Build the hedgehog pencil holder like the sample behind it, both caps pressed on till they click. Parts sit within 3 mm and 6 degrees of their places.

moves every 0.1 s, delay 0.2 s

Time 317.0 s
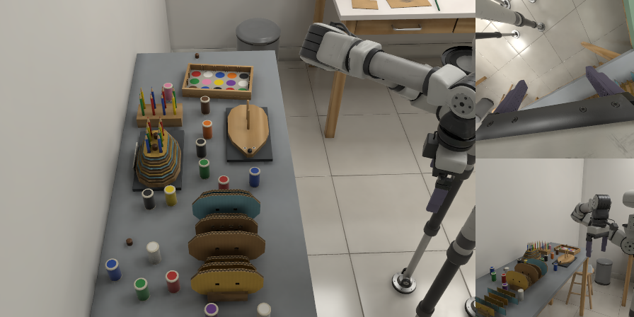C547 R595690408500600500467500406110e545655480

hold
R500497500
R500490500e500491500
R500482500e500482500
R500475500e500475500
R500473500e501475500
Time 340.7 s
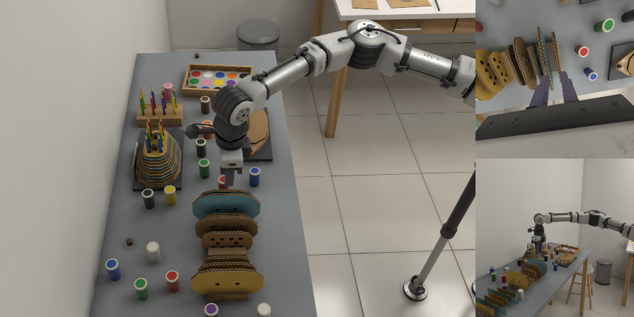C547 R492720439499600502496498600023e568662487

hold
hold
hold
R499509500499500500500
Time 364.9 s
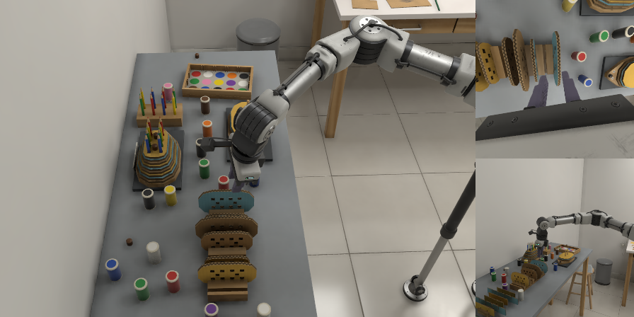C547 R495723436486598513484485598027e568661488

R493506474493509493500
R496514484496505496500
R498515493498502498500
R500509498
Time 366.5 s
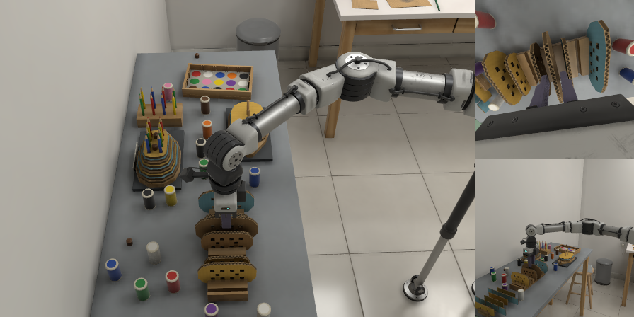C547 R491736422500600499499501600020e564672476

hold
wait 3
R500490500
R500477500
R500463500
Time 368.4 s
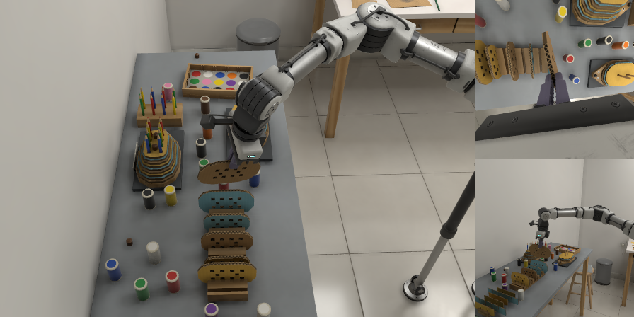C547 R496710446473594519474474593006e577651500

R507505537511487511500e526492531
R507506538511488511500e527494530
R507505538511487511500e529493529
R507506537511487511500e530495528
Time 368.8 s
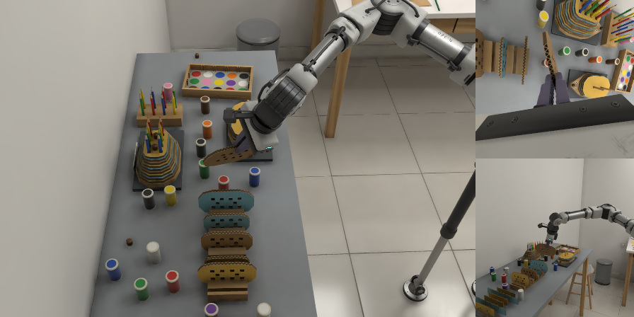C547 R499712462455585527464455582006e587648513

R507505537511487511500e531497527
R507505536511487511500e532499526
R507505537511487511500e533500525
R508505536511487512500
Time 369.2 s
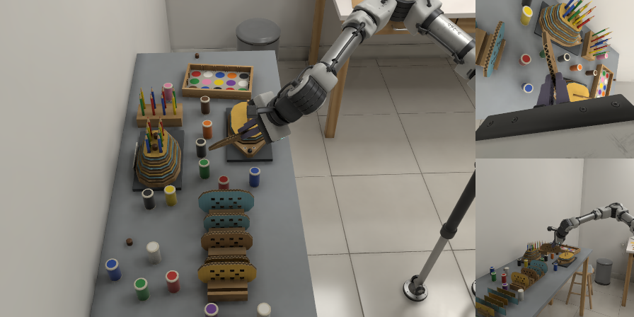C547 R502714477437572529459437566006e600647524

R508505536511487512500
R508505535510487511500
R508505536511487511500
R509505536511487511500
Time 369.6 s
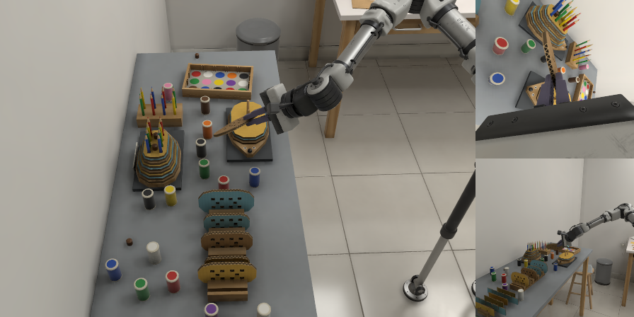C547 R505716491422556526460422548006e614649533

R509505535511487512500
R509505535511487512500e539518516
R509505534511487512500e539521514
R509505534511487511500e542531513
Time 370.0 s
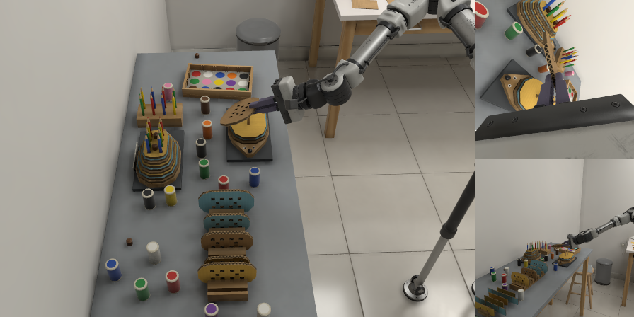C547 R508718505410540518466410528006e630656541

R509505533511487511500
R509506531510488511500
R508508526509490509500
R506513517506493506500e523536500
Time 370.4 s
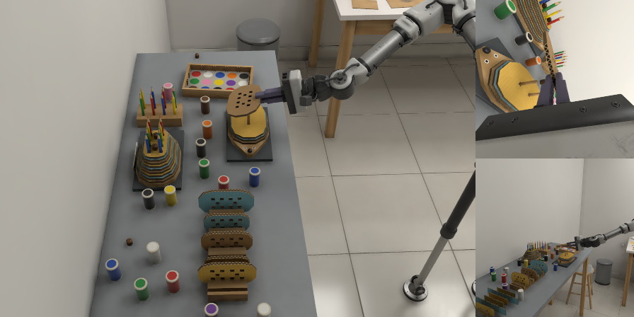C547 R512721519403523506477403509006e648672546

R503517509503496503500
R501513503
hold
hold
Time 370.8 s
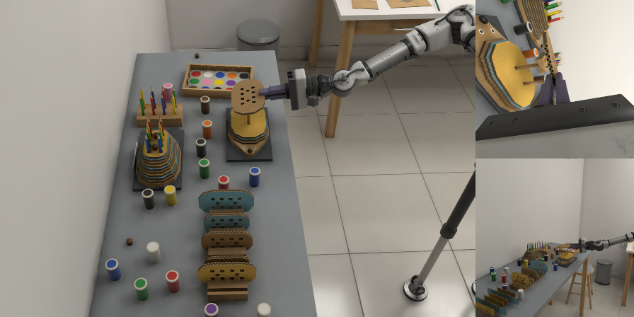C547 R514726525401516499484401500006e654684545

hold
hold
R500507500500500501500
R500514501
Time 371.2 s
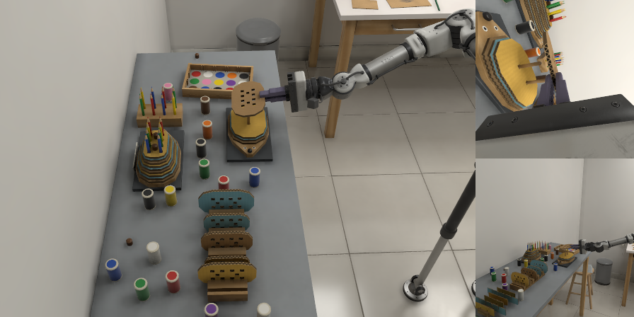C547 R514726525401516499484401500006e654684545

R500516501
R500511500
R500509500500499500500
R500508500
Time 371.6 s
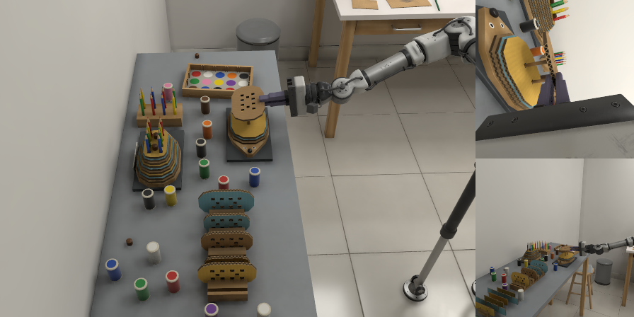C547 R514731525401515499485401500006e655691544

R500505500
hold
hold
hold
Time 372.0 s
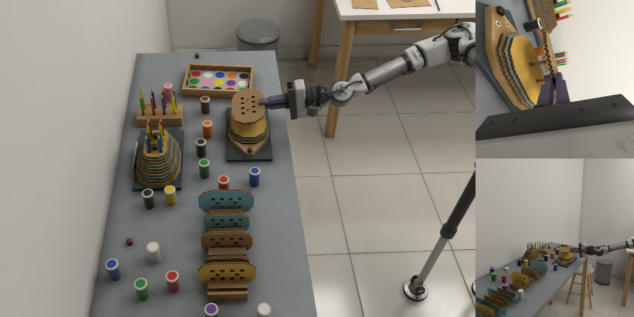C547 R514734525401515498485401500006e656694544

R499500500500500500540
R499500500500500500540
R499500500500500500540
R500500500500500500540
R500500500500500500540
R500500500500500500540
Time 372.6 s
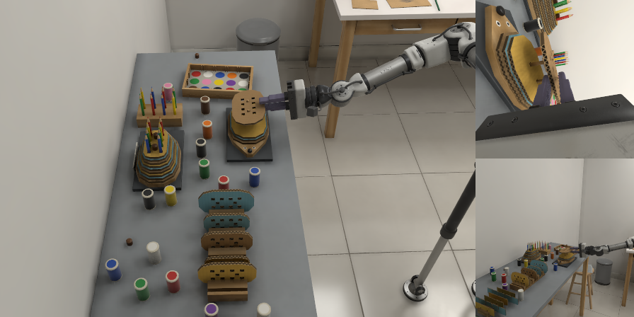C547 R514734525401515498485401500030e655693544

R500500500500500500537
hold
hold
hold
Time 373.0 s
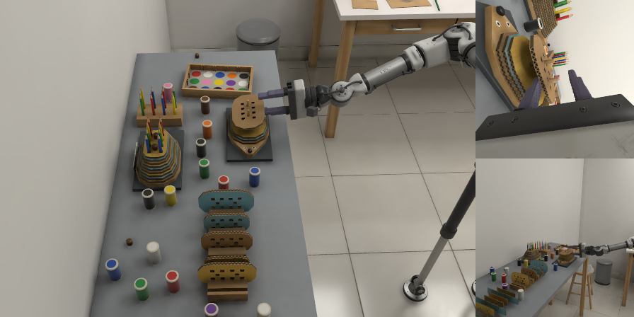C547 R514734525401515498485401500065e656693544

hold
hold
R505499500
R515497500
R519491500499501500500
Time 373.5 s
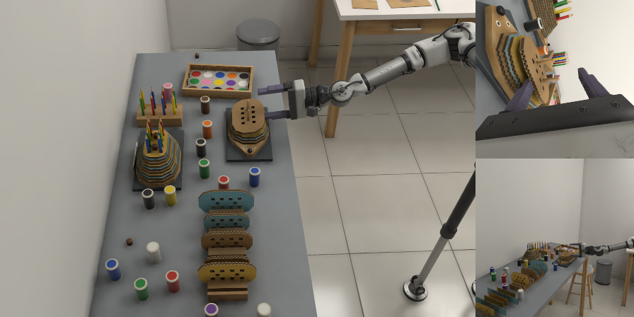C547 R514734525401515498485401500083e656693544

R515482498499502499500
R504481491496504496495
R494489483493508493500
R489497477491511490490
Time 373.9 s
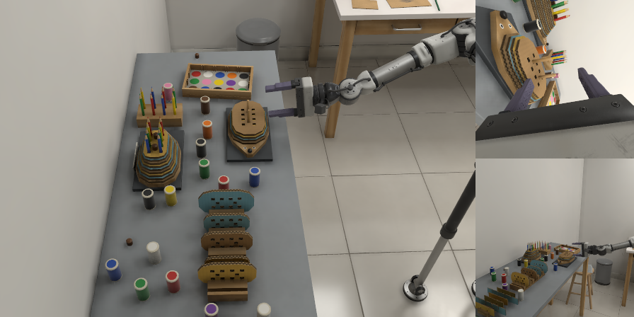C547 R521729525401516500484401502083e659683545

R488499474490513489500
R488499474489513489496
R488500474489513489500e454468489
R488500473489513488496e455472486
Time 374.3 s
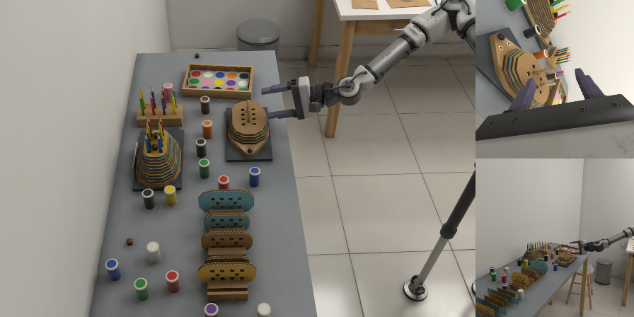C547 R516727515405529512473405518069e640663544

R488500473489513488500
R489499472489513488495
R489500473489514488500
R489499472489514488496
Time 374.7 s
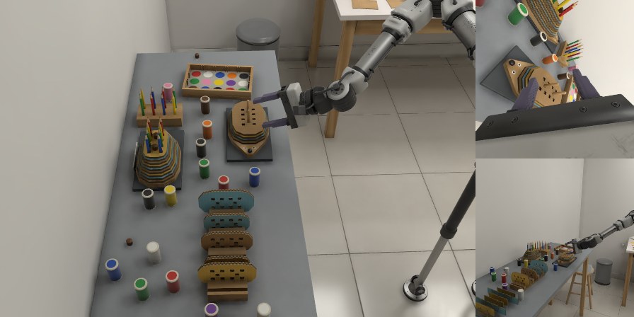C547 R512727505414547522463415537060e622653538

R489500472489513489500
R490499472489513489496
R490500472489513488500
R490499471489513488495
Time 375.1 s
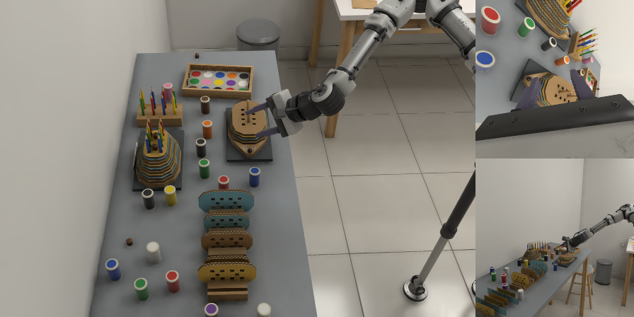C547 R507727494428563528459428557052e608647530

R490500470489513488500
R491499471489513489496
R491499470489513489500
R491499470489513489496
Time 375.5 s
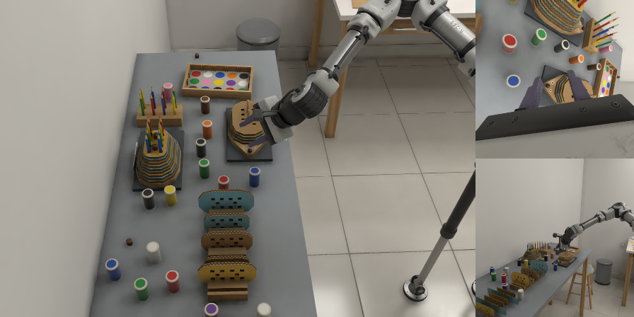C547 R503727482445578529461445574043e596647521

R490499470489513488500
R490499470489513488495
R490498470489513489500
R491498469489513489496
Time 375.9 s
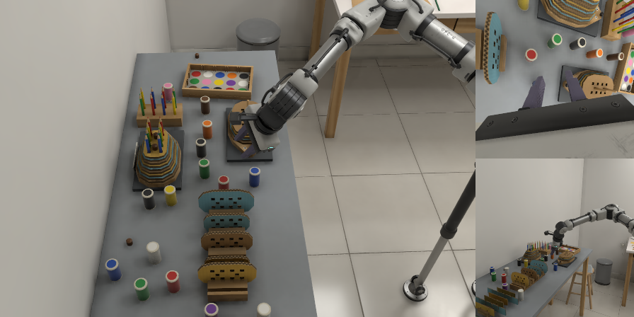C547 R499726470463590525468463587034e585651512

R491498470489513489500e478510473
R491498469489513489496
R490497469489513489500
R491499470490512489496
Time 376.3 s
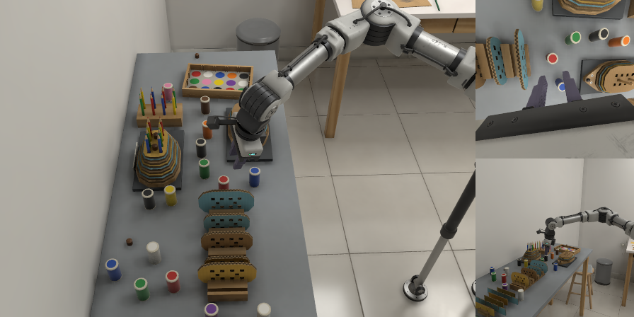C547 R495725458482597515481482596026e576656502

R491500474491511491500
R493505480493508493500
R496512488495505496500
R498515494498502498500
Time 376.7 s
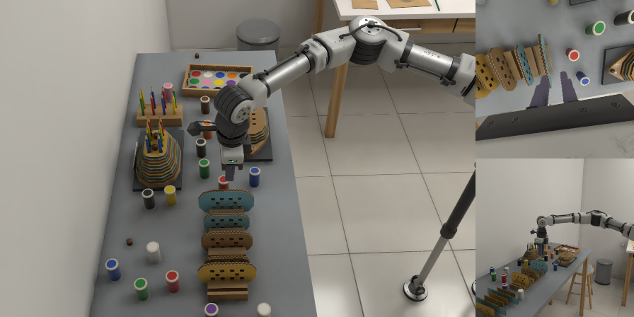C547 R492725446497600503496497600022e570662491

R499509498
Re500498499
hold
hold
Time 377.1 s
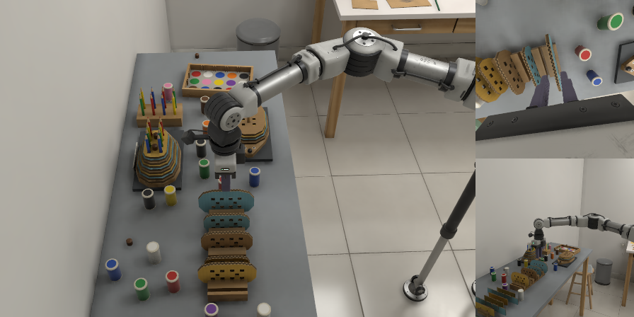C547 R491729444500600500498500600022e569665490

R500510501
R500519502499500499500
R500523502
R499519501500500500484
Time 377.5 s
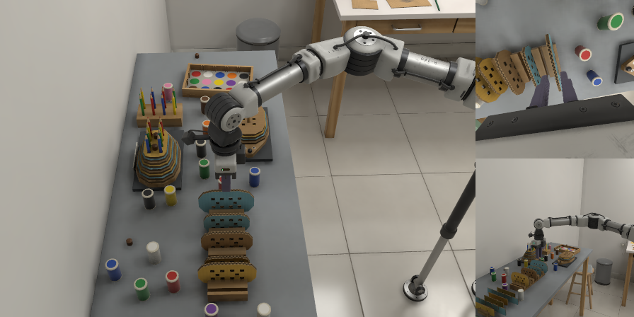C547 R491731444500600500498500600022e568666490

R500512500
hold
R500501500
R500500500
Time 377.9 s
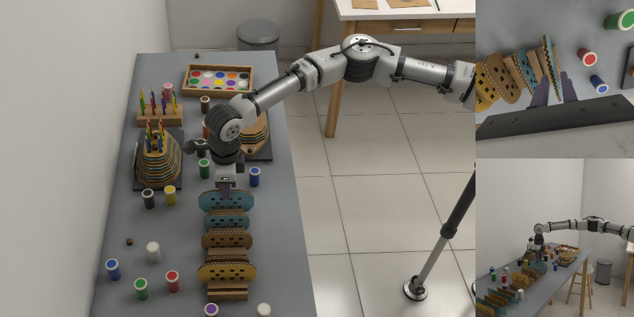C547 R491738444501600500498500600022e568669490

hold
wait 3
R500489500e501491500
R500477500e501486500
R500464501e503480501
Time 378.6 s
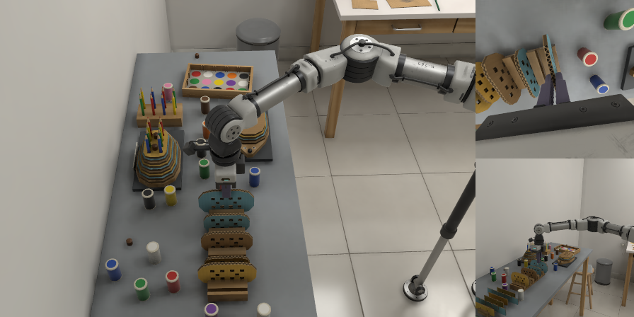C547 R491738444501600500498500600006e568669490

R501461504501499501500e504479503
R503469514504494505500e508479513
R506482524508490508500e514480523
R507492530510488511500
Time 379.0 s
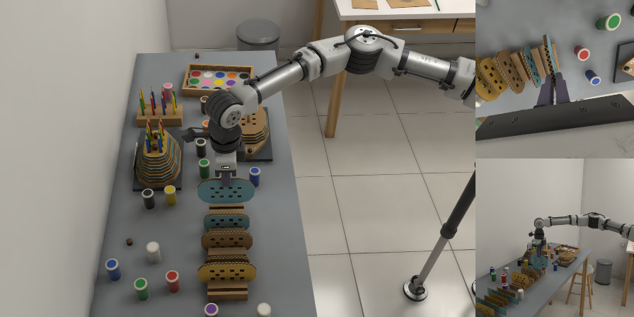C547 R491724446499600501497499600006e570660492

R507496531511487511500
R507497531511487511500
R507497531511487511500e521484525
R507496530511487511500e523484525
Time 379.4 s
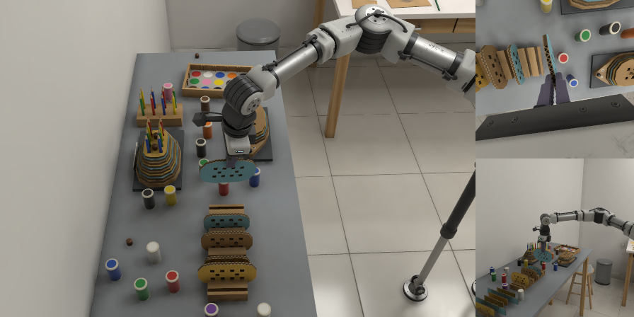C547 R494721457483598514481483597006e578654503

R507496530511487511500e523484523
R506496530511487511500
R506495530511487511500
R507496529511487511500
